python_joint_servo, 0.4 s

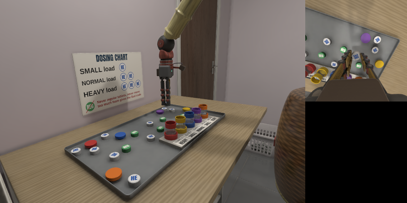R joints -6 29 29 80 0 41 -20, 662 66 95, 1 0 -100, 43 -90 0, 30. Torso joints 301. Camera 108 681 316, 71 -66 -26, -69 -72 -5
arm.servo_j([-0.101, 0.514, 0.508, 1.397, 0.007, 0.709, -0.348])
arm.gripper.move(0.030)
torso.move(0.301)

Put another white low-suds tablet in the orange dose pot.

arm.servo_j([-0.032, 0.287, 0.585, 1.645, 0.000, 0.618, -0.303])
arm.gripper.move(0.025)
